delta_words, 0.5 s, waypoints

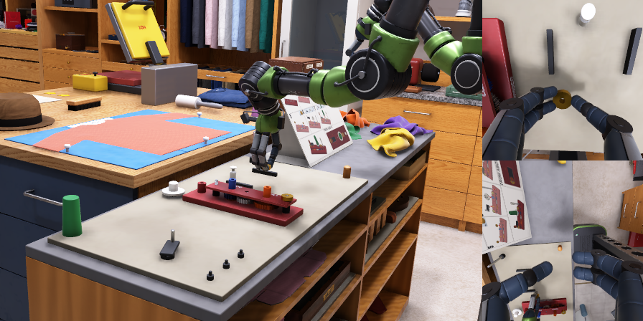R 385 156 1629, 4 100 -3, 88 -5 -47, 25, tips 0 -22 129, 12 21 131, -12 21 131. L 84 396 1403, -3 100 -3, 58 4 81, 19, tips 0 20 145, 12 -16 147, -12 -16 146. Base. Camera 480, 1 27 96, 100 -5 0

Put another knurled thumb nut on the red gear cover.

R left 1 open 1t500500500i500500500m500499500 L left 111 up 16 near 98 ccw 38 close 14t500491497i500506498m500505498 B500500500
